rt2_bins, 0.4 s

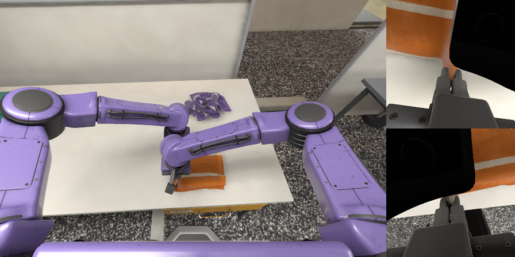R 351 64 889, 0 7 -100, 5 -100 -7, 7. L 473 68 892, 0 7 -100, -5 100 7, 8. Base. Head 0 54. Camera 123 0 1523, 58 0 -81, 0 -100 0

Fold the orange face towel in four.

0 130 101 142 147 129 128 241 129 99 142 145 129 128 241 128 128 128 128 128
